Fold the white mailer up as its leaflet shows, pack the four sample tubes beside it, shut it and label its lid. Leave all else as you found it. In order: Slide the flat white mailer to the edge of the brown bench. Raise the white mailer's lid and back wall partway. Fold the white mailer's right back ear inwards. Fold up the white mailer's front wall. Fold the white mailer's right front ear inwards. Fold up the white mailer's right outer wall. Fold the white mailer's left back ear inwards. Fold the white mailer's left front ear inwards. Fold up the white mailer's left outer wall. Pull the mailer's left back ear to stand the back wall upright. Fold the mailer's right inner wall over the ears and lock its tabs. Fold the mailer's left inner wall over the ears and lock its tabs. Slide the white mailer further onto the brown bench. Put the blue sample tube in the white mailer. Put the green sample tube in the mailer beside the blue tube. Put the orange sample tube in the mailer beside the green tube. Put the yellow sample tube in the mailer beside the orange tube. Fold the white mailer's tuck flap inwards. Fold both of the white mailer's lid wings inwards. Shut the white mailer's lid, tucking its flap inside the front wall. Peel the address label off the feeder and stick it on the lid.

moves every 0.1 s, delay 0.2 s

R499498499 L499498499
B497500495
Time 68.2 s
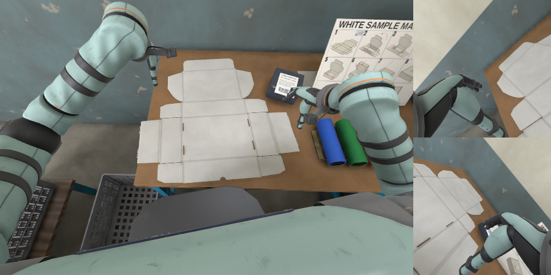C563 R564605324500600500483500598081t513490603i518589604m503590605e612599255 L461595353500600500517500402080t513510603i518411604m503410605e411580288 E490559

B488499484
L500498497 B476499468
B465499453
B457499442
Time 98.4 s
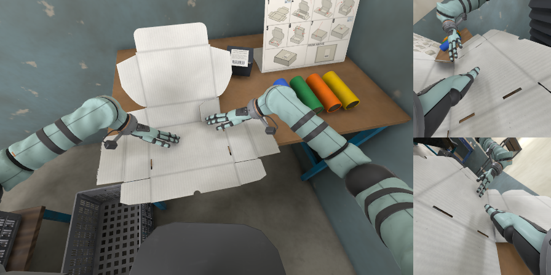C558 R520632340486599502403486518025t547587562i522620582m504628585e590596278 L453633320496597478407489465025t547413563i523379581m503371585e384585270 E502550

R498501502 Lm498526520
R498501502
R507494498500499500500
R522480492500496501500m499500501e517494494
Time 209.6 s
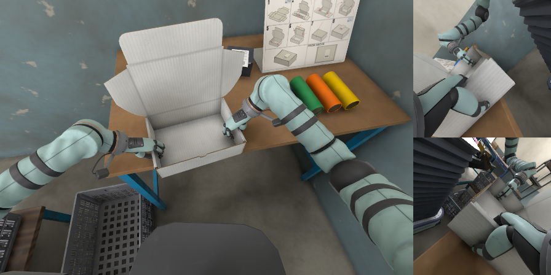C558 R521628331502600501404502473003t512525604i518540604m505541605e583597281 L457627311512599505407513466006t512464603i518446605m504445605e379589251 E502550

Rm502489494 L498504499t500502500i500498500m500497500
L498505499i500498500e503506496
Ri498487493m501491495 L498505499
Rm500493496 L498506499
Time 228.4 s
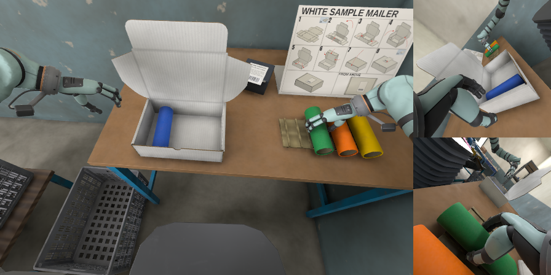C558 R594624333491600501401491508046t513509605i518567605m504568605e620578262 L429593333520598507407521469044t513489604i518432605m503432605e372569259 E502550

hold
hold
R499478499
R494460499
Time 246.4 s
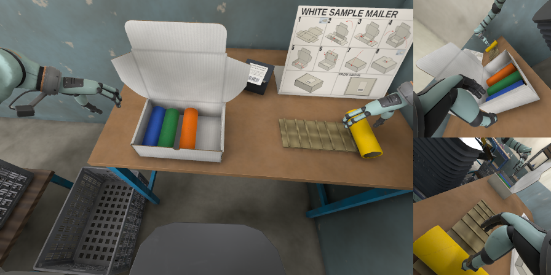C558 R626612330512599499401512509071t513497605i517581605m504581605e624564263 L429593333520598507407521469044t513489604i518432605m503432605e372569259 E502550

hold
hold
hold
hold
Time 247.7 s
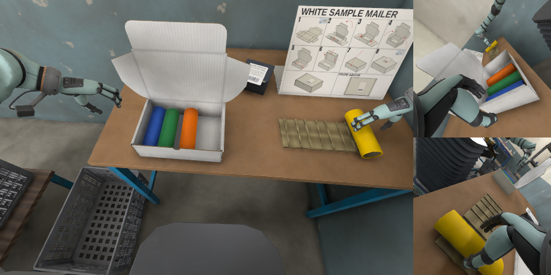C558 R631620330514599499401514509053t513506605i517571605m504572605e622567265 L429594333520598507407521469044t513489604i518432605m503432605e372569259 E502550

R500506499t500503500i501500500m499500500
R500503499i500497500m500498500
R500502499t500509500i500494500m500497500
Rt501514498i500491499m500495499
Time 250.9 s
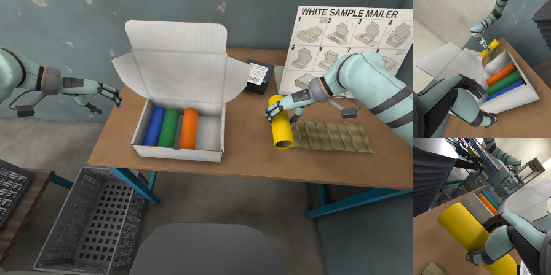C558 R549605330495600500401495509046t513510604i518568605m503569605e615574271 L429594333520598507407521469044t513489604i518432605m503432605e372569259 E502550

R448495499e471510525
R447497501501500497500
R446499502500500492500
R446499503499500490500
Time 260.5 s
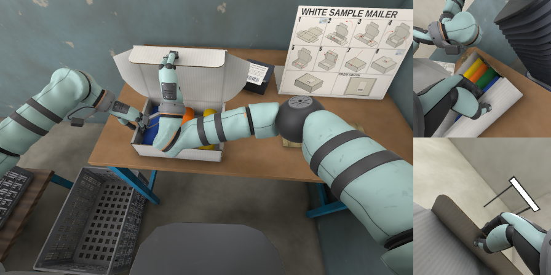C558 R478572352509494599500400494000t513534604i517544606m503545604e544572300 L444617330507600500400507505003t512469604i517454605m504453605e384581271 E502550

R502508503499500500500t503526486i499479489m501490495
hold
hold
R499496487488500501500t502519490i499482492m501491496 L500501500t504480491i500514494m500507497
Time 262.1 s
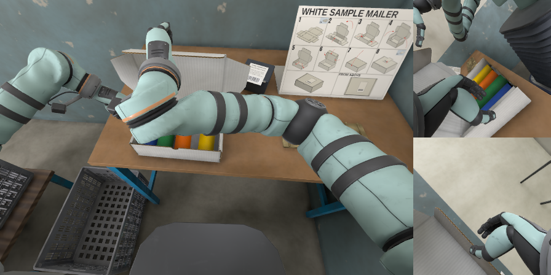C558 R478553335496574567495432574043t513512605i518569606m503568606e546570300 L439600333519598499402519508049t512492604i517430606m504430606e381573272 E502550

R515505495486482495500t500488499m501511499e534488509 L486474507499502489500t501508500i500492499
R519509497488481494500t500494500e543487508 L486474508499503489500
R519509498488480495500m500501500 L487475509500503490500
R517509498488480495500 L490480510504501492500i500499500e506499509
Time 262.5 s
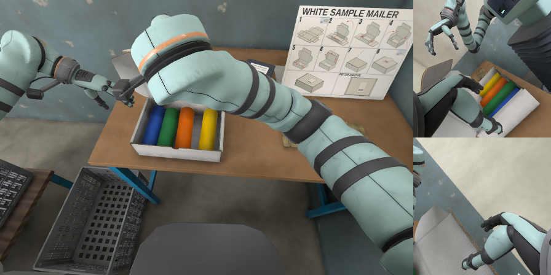C558 R482554331488587548474450583076t513496605i518584606m504584605e557568302 L434590336533594496406534510075t513505604i518417605m504416606e381569274 E502550

R516509498488480494500 L493485512508500495500e507503508
R515509497488480494500 L495487513510501496500
R518509498489480495500 L496488514510501496500
R526510503497480498500e523523488 L497487515510500496500
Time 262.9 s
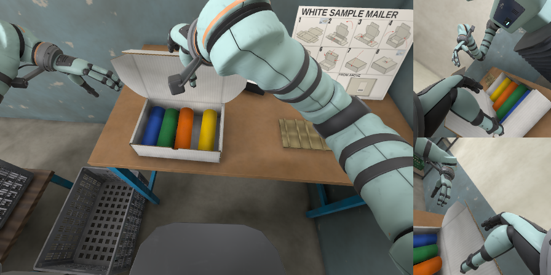C558 R488559330485595527445469578077t513494605i518585606m504584605e569569301 L430583342544590503411543515077t513505605i518415605m504416606e383569277 E502550

R535513509506479502500 L497487514511500496500
R539514511510479503500 L497487514511500496500e511505511
R539513511511480503500 L498488515511501496500e515504514
R539514511512480502500 L504495516511507495500e523502522
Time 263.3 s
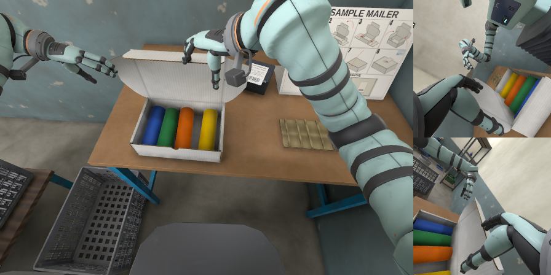C558 R502565333477595523421468552078t513495605i518585606m504585605e581581293 L427577350551584518415546524077t513505605i518416605m504416606e386569281 E502550

R539515512512479502500i499499500 L511500518513514494500e538503533
R540515513511479502500m500498501 L515502519512516494500e553503540
R537514512510481502500i499498500 L513503513508510497500e543502529
R523509507506489502500m500496501 L508503504e519502512
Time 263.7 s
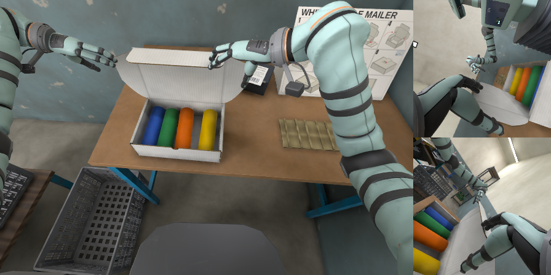C558 R519570338464588530411458519078t513495605i518585605m504587605e589591283 L431576358562575523425548546077t513505605i518416605m504415606e401571294 E502550

Rm500497500 Le504500503
R499498497501500499500i500501500m500500499 L499498496500500500500
hold
hold
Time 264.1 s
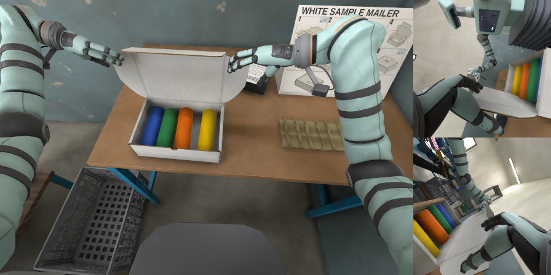C558 R524573340459586531411455507076t513495605i517584605m504583606e590593280 L432577359563574523427546550077t513505605i518416605m504415606e405572295 E502550

hold
hold
hold
L501498498
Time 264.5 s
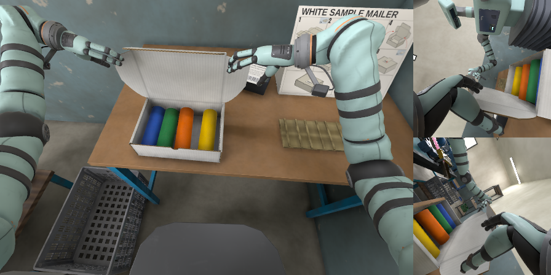C558 R524573340460586531411455507077t513495605i517585605m504584605e590593280 L432577359563574523427547550077t513505605i518416605m504415606e405572295 E502550

hold
L501498498
R501499499
hold
R501500503502496500500 L501499499501500499500
R503502509507490501500 L501499501504500498500
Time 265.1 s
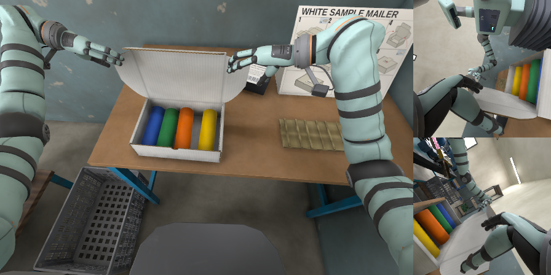C558 R524573340460586531411456507077t513495605i517585605m504584605e591593280 L433577359563574523427547550077t513505605i518416605m504415606e405572295 E502550

R504504514510486503500 L502500503505500497500
R504504516511485503500 L502500503506500496500
R504504516511486503500 L502499503506500496500
R503504515511485503500 L502499503506499496500
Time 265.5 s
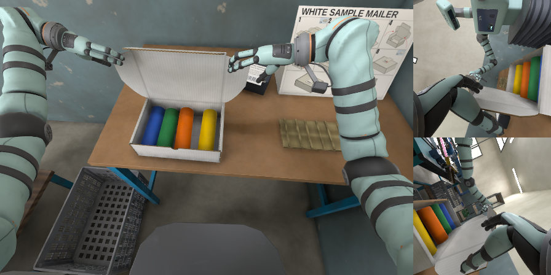C558 R525574345452581533412453488077t513495605i517585605m504584605e587592283 L433577360566570527429547552077t513505605i518416605m504415606e407573296 E502550

R504504516511485502500 L502500502506499496500
R504504516511486502500 L502500502506500496500
R493505514506488503500 L512502502501501497500
R475508511498491505500 L529506501494502499500
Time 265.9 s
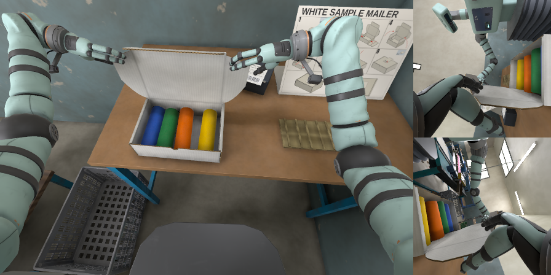C558 R526577353440573533422455458077t513495605i517585605m504584605e582588288 L434578363570562534432546557077t513505605i518416605m504415606e409574296 E502550

R473508505493497504500e474498509 L530506499489501500500
R486503498491507502500 L516502497489497502500
R497499494491513500500 L504498495490493503500
R501498492491515499500 L500497494490492503500e494507494
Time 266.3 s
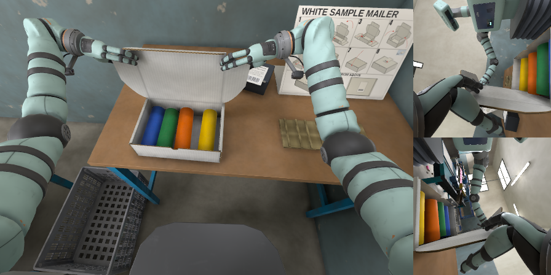C558 R517580356435571525426447459077t513495605i517585605m504584605e574587290 L444580363570566526431553550077t513505605i518416605m504415606e414577296 E502550

R502499492491515499500 L500497494490492502500
R501499493491515501500 L500499493489490501500t499500500m499501499
R499499493491515502500 L500499492489488501500
R498500491491515502500 L501499492489488501500
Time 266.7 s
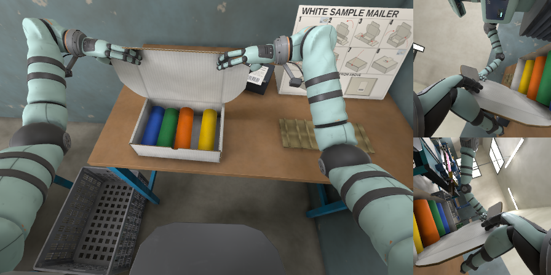C558 R518580354441575529419443484078t513494605i517585605m504585605e577594285 L443580361564573524424557531078t513506604i518416605m504415606e411582293 E502550

R497500490492515502500m499499501 L502499491489487499500
R497500491493514504500t501500500 L503499491490487497500t502500500
R496501491493514506500m498499501 L503500491490487496500
R496501492493515506500 L504500491490486495500
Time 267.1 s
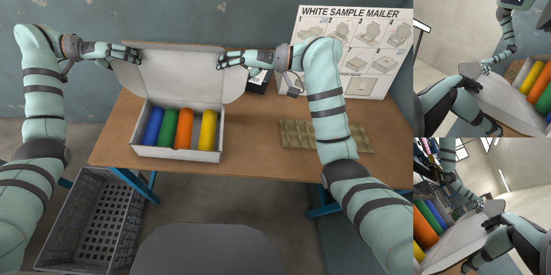C558 R517581351445577532420440507078t512494605i517585605m504585605e579600279 L443581358561576523421560510077t511506604i518416605m504416605e409590287 E502550

R494502491495515507500 L506501490492486494500t503499500
R491503490498514508500e481522478 L508502489495487493500m499499500
R488503489501514509500t503500500m499499500e478522475 L510502487499487491500t504500501m499499501e519528479
R486503489503514509500e481520473 L512502486502487490500
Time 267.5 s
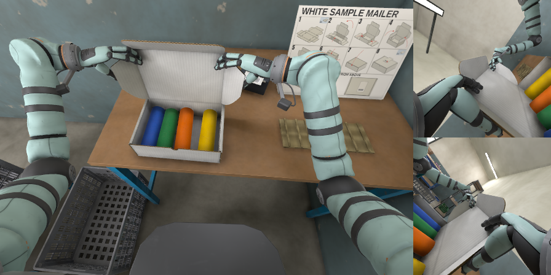C558 R514581347445574537431434528078t511494604i517585605m503584606e575608271 L445581354561574526426566486077t511506604i518416605m503417605e411600279 E502550

R483502490507511510500t504502500m499501499e484517474 L516502487505490489500t505499501
R480501493511506511500e486514477 L520502489508494487500t505497501m500499500
R483501497510503508500t504503501m500501500e490509485 L517501493508497489500t505497501e524515486
R492501499505501504500t503504501m501501500 L509501498t504497501
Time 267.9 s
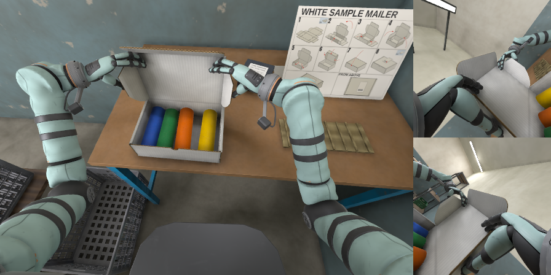C558 R507582344442560554448421532079t512492604i517585605m502584605e568616260 L452582349568560542443579479079t512507604i518416605m503416606e423612270 E502550

Rt503503501 Lm501500500
R499500500 Lt503498501
Rt502502501
hold
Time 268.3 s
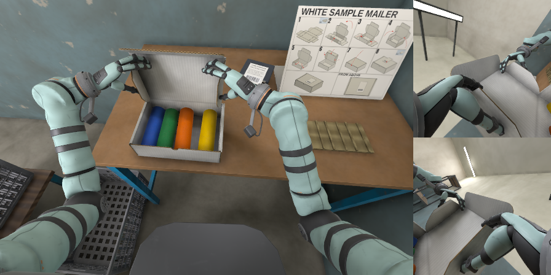C558 R505582344440556557451418529078t514494604i517585605m503584605e567617258 L454582349570556544446582481077t514506605i518416605m503415606e425613268 E502550

Lt502499500
Rt501502501 Lt501499500
R503498497502497501500 L497498498502504499500
R510495493506491502500t500501500 L490495495506510497500
R515494491509486504500 L485493494508513495500t501499500
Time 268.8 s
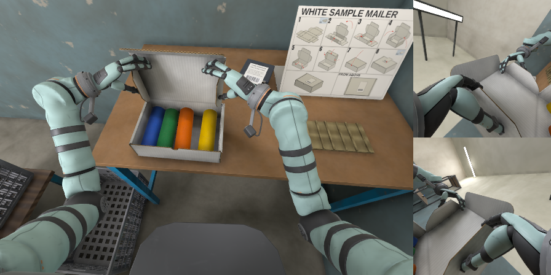C558 R505582344440556557451418529077t514495605i517585605m503584605e568617258 L454582349571556544446582482077t514505605i518416605m504415606e424613268 E502550

R517492490509485504500 L483492494508514494500
R524489494506488505500 L476490499505513494500
R536486502501491506500 L465487508500509494500t500498500
R535488508495496506500 L467488514493503496500t499499500
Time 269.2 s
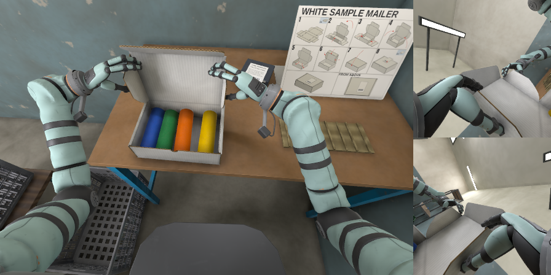C558 R511580340427547550451413510077t513495605i517585605m503585605e581613259 L447580347582546534451587501077t514506604i518416605m504415606e415607272 E502550

R520494511489501505500t499499500 L483493515488499498500t499501500
R508498512485503504500 L496497513485496500500
R504498512484504504500 L501498512483495501500t499501500
R503498512483505504500 L501498512483495501500
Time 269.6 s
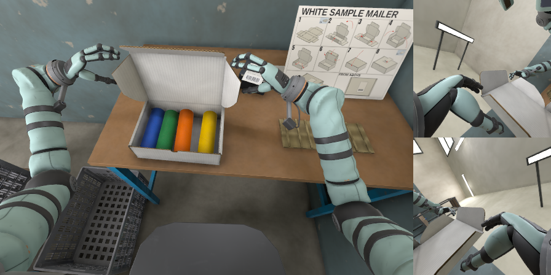C558 R522577344422546541459411520077t513495605i517585605m503585605e587609262 L436576353585546525456589489077t513505605i518416605m504415606e409600277 E502550

R503499511483505503500 L501499512483495500500
R499500509483503501500 L504501509483496502500e499495505
R491503505483501499500 L511503503483499504500
R485505501483499499500 L516504498484501505500
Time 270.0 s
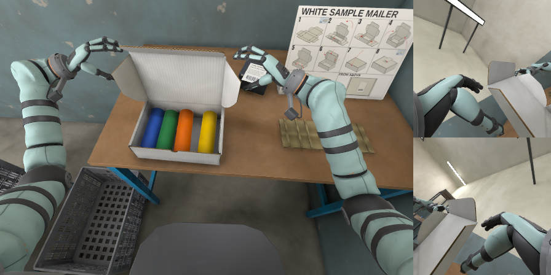C558 R523577349422553533464418545078t513494605i517585605m503585605e592604266 L437577358583553517456582463077t513506604i518416605m504415606e407597279 E502550

R483505498484498500500 L518505495484502503500
R481505494489498504500 L518505490489502498500
R478505488498498509500e479518493 L519506483497502491500
R478506482507498511500 L518506478504502488500
